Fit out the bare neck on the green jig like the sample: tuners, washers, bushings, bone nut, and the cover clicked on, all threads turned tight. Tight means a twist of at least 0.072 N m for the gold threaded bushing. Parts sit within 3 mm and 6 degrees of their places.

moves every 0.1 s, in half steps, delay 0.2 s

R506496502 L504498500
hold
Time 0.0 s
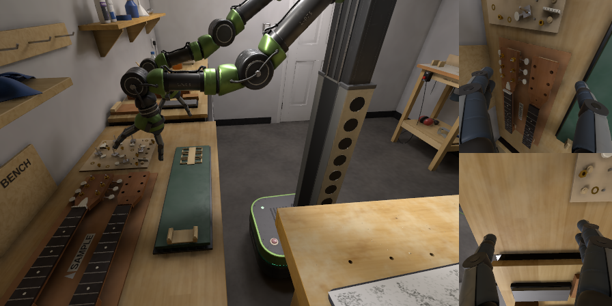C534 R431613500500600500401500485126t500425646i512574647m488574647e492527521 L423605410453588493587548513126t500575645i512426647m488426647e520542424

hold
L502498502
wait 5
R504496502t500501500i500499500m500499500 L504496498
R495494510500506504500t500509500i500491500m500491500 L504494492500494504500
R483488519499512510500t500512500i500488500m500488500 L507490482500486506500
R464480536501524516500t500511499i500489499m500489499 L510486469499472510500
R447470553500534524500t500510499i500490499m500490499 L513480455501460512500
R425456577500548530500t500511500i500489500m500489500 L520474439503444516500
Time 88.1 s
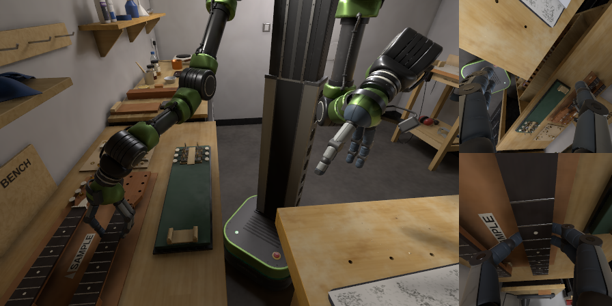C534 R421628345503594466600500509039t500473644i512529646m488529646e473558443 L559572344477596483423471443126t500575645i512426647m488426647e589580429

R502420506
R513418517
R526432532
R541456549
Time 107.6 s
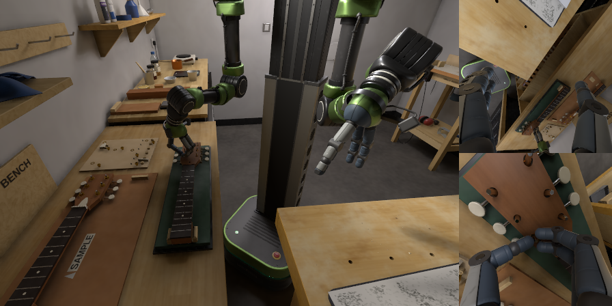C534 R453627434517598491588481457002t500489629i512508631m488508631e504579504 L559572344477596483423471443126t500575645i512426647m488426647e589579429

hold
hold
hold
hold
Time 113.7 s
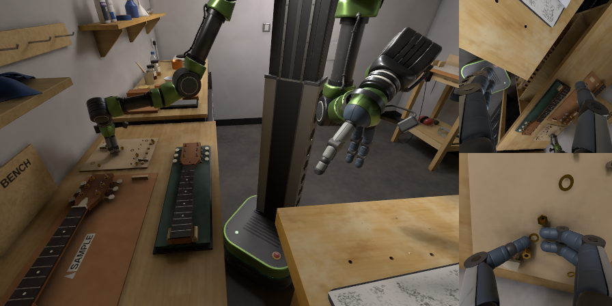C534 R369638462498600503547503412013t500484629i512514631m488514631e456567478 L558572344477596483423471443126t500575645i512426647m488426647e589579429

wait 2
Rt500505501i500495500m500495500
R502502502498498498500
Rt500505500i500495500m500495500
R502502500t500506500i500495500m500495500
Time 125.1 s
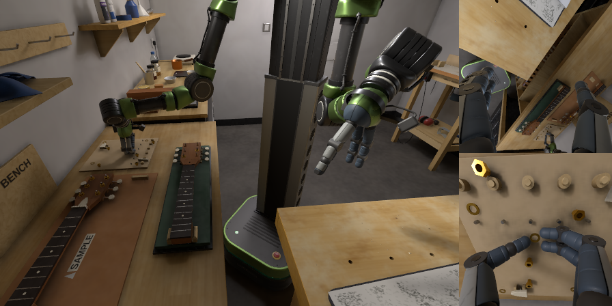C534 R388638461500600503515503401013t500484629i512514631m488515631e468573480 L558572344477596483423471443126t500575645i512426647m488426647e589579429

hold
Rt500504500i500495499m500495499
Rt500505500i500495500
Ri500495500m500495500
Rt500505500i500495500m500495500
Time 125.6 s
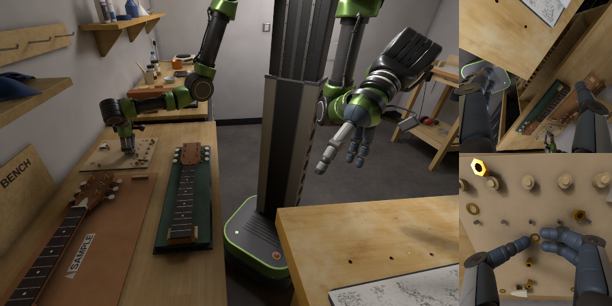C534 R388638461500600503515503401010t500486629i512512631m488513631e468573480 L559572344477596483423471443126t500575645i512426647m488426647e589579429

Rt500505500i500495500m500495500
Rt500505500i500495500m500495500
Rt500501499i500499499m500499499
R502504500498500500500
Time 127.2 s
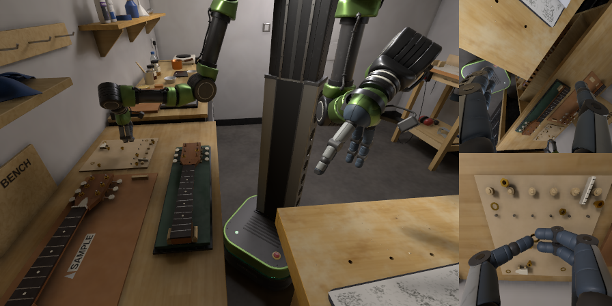C534 R392622460500600502520502402002t500489629i512508630m488509631e472575482 L558572344477596483423471443126t500575645i512426647m488426647e589579429

R651494493487450491500
R651496493487452491500
R649498493486456493500
R649496493486460493500
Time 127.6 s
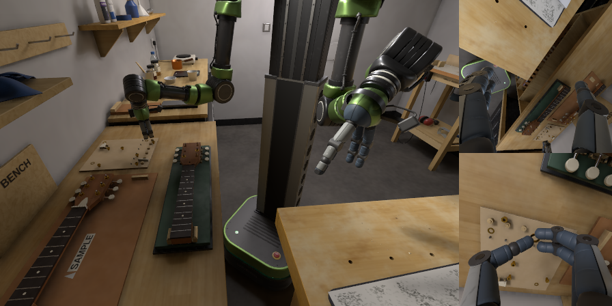C534 R415619459506600496546493411002t500489629i512508630m488509631e491579491 L559572344477596483423471443126t500575645i512426647m488426647e589579429

R649496493486464493500
R649496493488470495500
R649496491490474495500
R635504492492482498500
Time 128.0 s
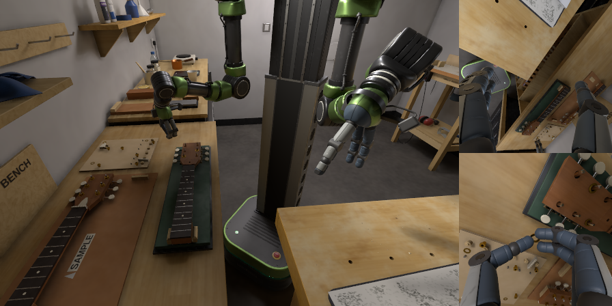C534 R441619457511599490566485426002t500489629i512508630m488509631e511578508 L559572344477596483423471443126t500575645i512426647m488426647e589579429

R609514495494488498500
R574522499496494498500
R540524501
R518520499
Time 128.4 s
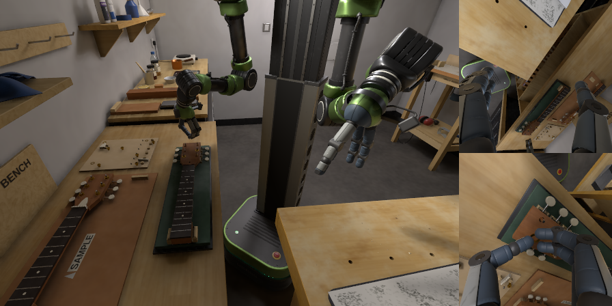C534 R460619455513598488573482434002t500489629i512508630m488509631e516575519 L559572344477596483423471443126t500575645i512426647m488426647e589579429

R506516500
hold
hold
hold
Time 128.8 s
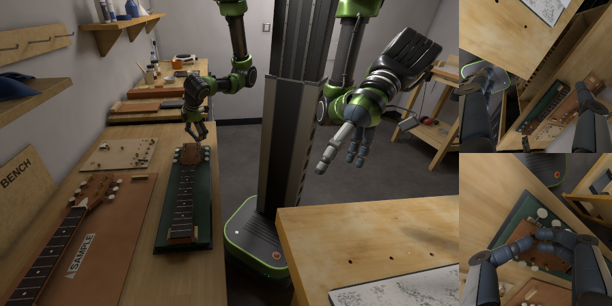C534 R465623455514598487573481435002t500489629i512508630m488509631e516574523 L559572344477596483423471443126t500575645i512426647m488426647e589579429

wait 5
R498500500
R494504500
R494510500502498500500
R496516500
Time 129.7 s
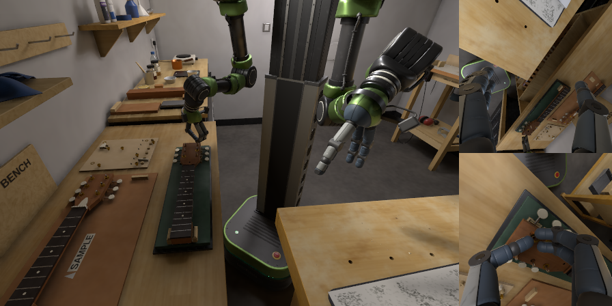C534 R465623455514598487573481435002t500489629i512508630m488509631e516574523 L559572344477596483423471443126t500575645i512426647m488426647e589579429

R498520500
R500520500500500500500
R502516500
R502512502
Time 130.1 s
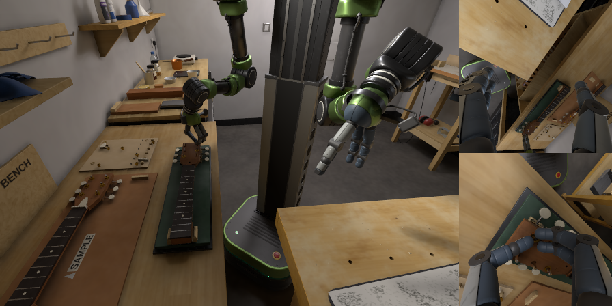C534 R464626454514598488574481435002t500489629i512508630m488509631e516574522 L559572344477596483423471443126t500575645i512426647m488426647e589579429

hold
R500504502
hold
hold
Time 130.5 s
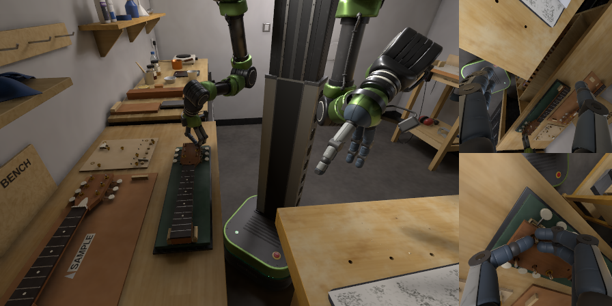C534 R464628454514598488574481435002t500489629i512508630m488509631e516574522 L559572344477596483423471443126t500575645i512426647m488426647e589579429

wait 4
Rt500499500m500499500
Rt500498500i500502500m500502500
Rt500497500i500503500m500503500
Rt500496500i500505500m500505500
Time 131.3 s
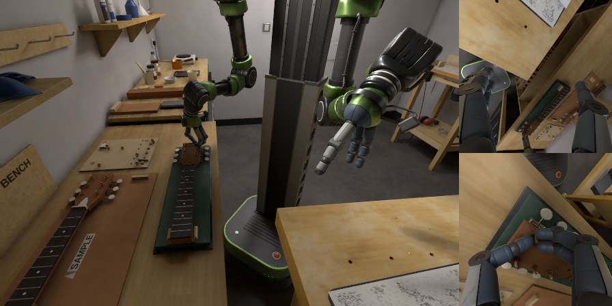C534 R464628454514598488574481435003t500488629i512508630m488509631e516574522 L559572344477596483423471443126t500575645i512426647m488426647e589579429

Rt500496500
Rt500496501
hold
R500488502t500497501
R500468502
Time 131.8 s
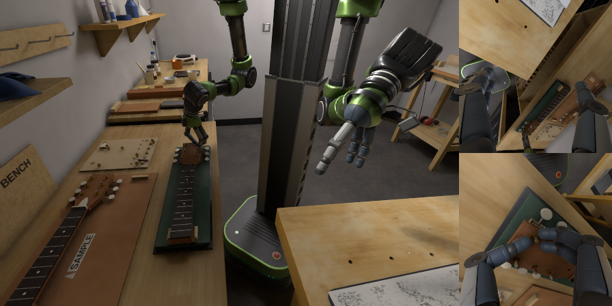C534 R464628454514598488574481435011t500485629i512513630m488514631e516574522 L559572344477596483423471443126t500575645i512426647m488426647e589579429

R478452499500496502500t500499501i500501500m500501500
R440450492500486504500t500501500
R401460484500476506500t500502500i500501500
R373474478499470508500i500501500
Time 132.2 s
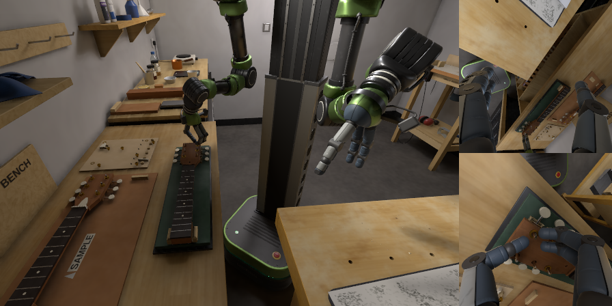C534 R463623454514598488574482436014t500482630i512513630m488514631e515575520 L559572344477596483423471443126t500575645i512426647m488426647e589579429

R361486477499466510500
R355492477501464512500
R353494479501462512500
R353494479501462512500
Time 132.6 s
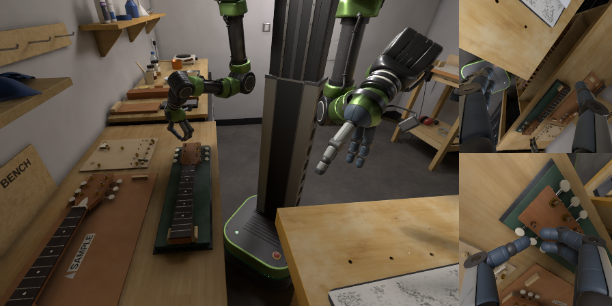C534 R447619451513599489583484447013t500484630i512514630m488515631e512578510 L559572344477596483423471443126t500575645i512426647m488426647e589579429

R353494479501462512500
R355496477501462512500
R353496475501462512500
R353496475501462512500
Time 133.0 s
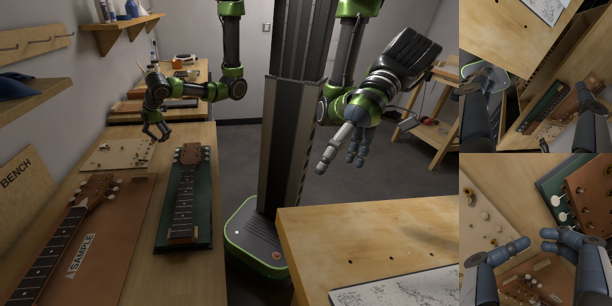C534 R423618448509599492593489465013t500484630i512514630m488515631e501580498 L559572344477596483423471443126t500575645i512426647m488426647e589579429

R353494475501462512500
R355494477503462512500
R355494477503464510500
R355494477503464510500
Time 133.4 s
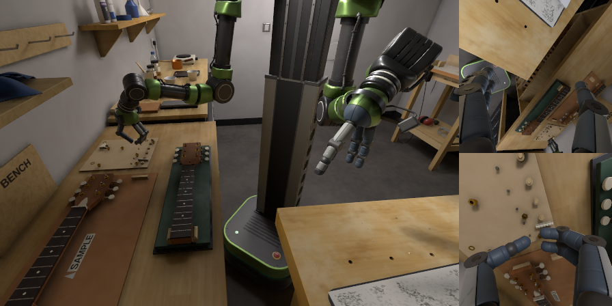C534 R400618444505600495599494485013t500484630i512514630m488515631e486578488 L559572344477596483423471443126t500575645i512426647m488426647e589579429

R355494475503462510500
R355496475503462510500
R369514478503466508500
R395546483502472506500
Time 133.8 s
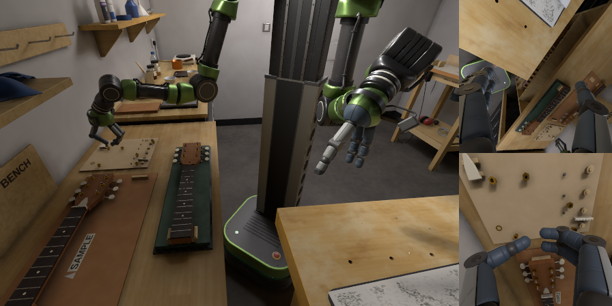C534 R374617440501600498600500508013t500484630i512514630m488515631e465572480 L558572344477596483423471443126t500575645i512426647m488426647e589579429

R431572490502482504500
R464584494500490504500
R488574495
R502554498
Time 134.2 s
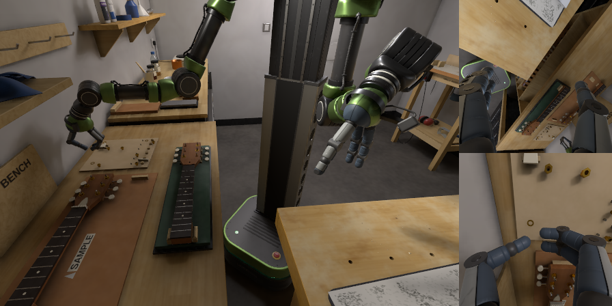C534 R357624437498600500597502522013t500484630i512514630m488515631e453565476 L558572344477596483423471443126t500575645i512426647m488426647e589579429

R504532500
R504518500
hold
hold
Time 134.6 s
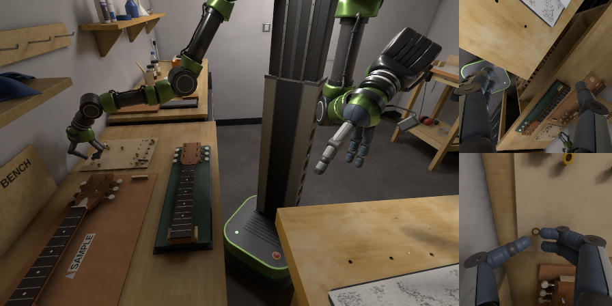C534 R356633437497600500597503523013t500484630i512514630m488515631e453565476 L558572344477596483423471443126t500575645i512426647m488426647e589579429

hold
hold
hold
hold
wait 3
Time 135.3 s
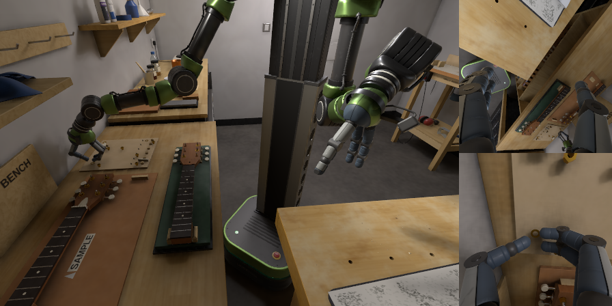C534 R356634437497600499597503523013t500484630i512514630m488515631e453565476 L558572344477596483423471443126t500575645i512426647m488426647e589579429

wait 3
R504500500
R504508500
R504514498
R502518500
R502516500
R502512500
R502508502
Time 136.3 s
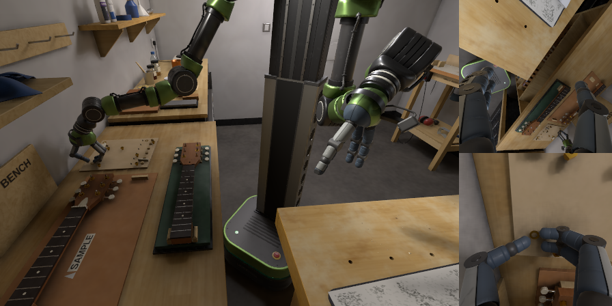C534 R356636436497600499597503523013t500484630i512514630m488515631e453565476 L558572344477596483423471443126t500575645i512426647m488426647e589579429

R502504500
hold
hold
hold
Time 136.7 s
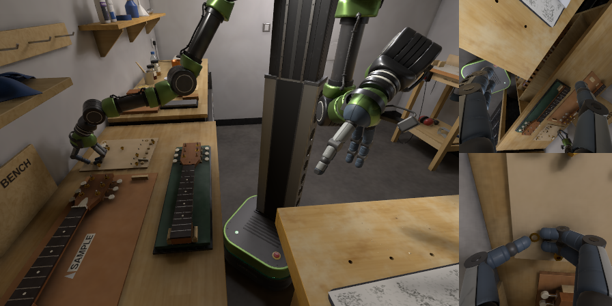C534 R356638436497600499597503523013t500485629i512514630m488515631e452565475 L559572344477596483423471443126t500575645i512426647m488426647e589579429

R502502502t500505500i500495500m500495500
hold
Rt500505500i500495500m500495500
R504500502500498498500t500505500i500495500m500495500
Rt500505500i500495500m500495500
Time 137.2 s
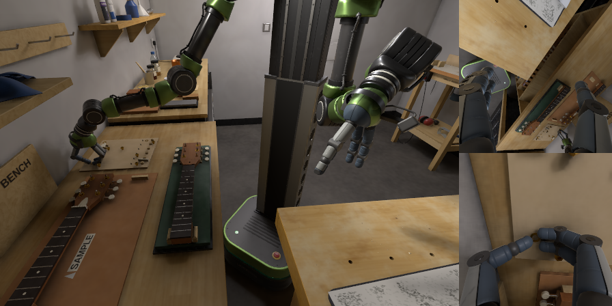C534 R356638436497600499597503523006t500488629i512511631m488511631e452564475 L558572344477596483423471443126t500575645i512426647m488426647e589579429

Rt500501500i500499500m500497500
Rt500501498m500499498
hold
Rt500502499i500500499
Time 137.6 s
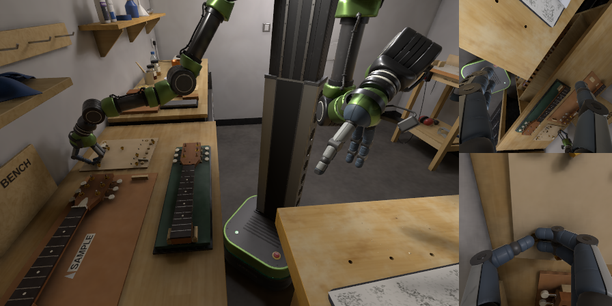C534 R356638436497600499597503524002t500489630i512508631m488508632e452564475 L559572344477596483423471443126t500575645i512426647m488426647e589579429

hold
R504496502
R504478502
R504454502
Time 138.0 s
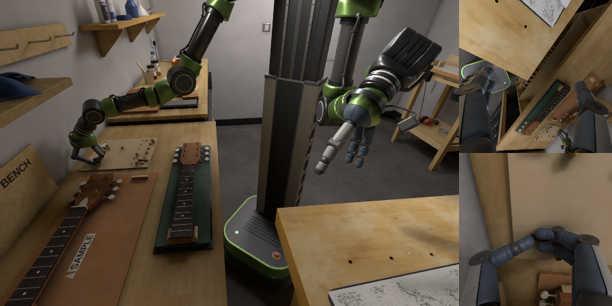C534 R356638436497600499597503524002t500489629i512509631m488509630e452564475 L558572344477596483423471443126t500575645i512426647m488426647e589579429

R504416500m500499500
R514392501
R550402499
R592432500
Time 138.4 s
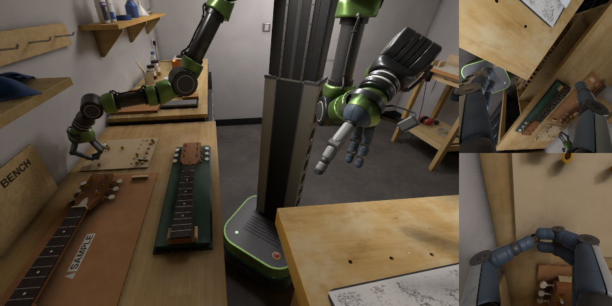C534 R357628436497600499597503524002t500490630i512509631m488509631e454566476 L558572344477596483423471443126t500575645i512426647m488426647e589580429

R628466500
R644482501500498498500
R650492499500496498500
R650494501502494498500
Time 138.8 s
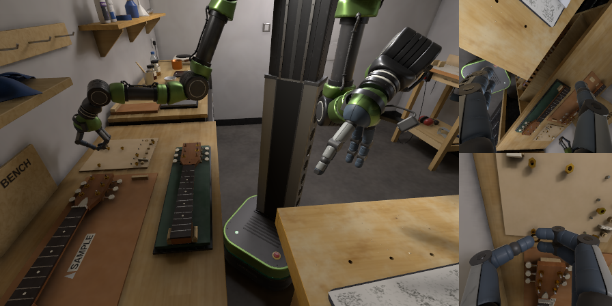C534 R370620436497600499597503524002t500490630i512509631m488509631e463571479 L558572344477596483423471443126t500575645i512426647m488426647e589580429

R650496499502490496500
R648496499504488496500
R648498499504486494500
R648498501504482494500
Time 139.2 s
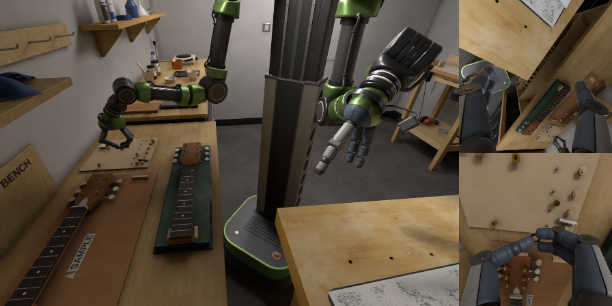C534 R396619436498600500596502529002t500490630i512509631m488509631e486578487 L559572344477596483423471443126t500575645i512426647m488426647e589579429

R648496501504480492500
R648496501506476492500
R646496499507472490500
R646496499507468488500
